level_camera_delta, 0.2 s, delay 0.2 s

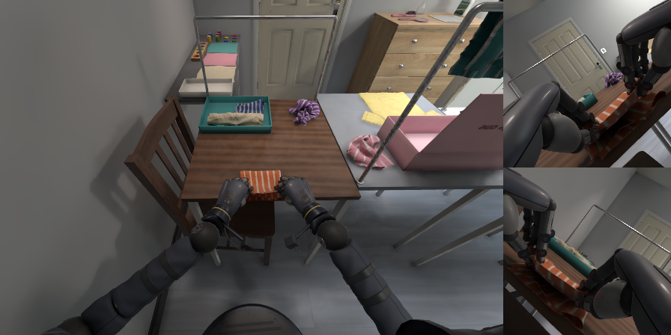R 92 530 383, -32 69 65, -31 -72 62, 0, tips 15 38 126, 23 51 126, 4 52 126, -13 47 122, -27 49 109. L -10 531 379, 31 69 65, -29 72 -62, 0, tips 16 -38 125, 23 -50 126, 4 -49 126, -13 -46 121, -28 -49 109. Base. Head -4 48. Camera 1347, 0 74 67, 100 0 0

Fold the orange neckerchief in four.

R500503498501500501500t500503498i498504500m500504498r500508500l499509500 L503503498500500500500t500498498i498495500m500494499r500493501l500492500 B500500500
